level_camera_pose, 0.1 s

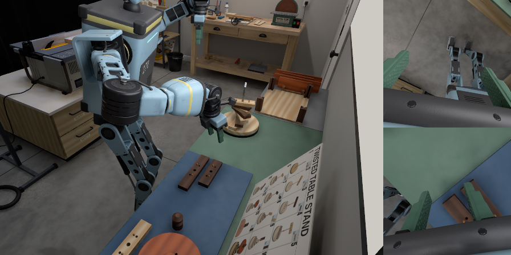R 111 564 761, 22 96 15, 56 0 -83, 51. L 49 336 1300, 1 100 0, -13 0 -99, 110. Base. Camera 687, 2 57 82, 100 -3 0
R528641440522596515556500417051 L512584575501600500487500401110 B500500500

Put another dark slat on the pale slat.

R524644428519596518569500427048
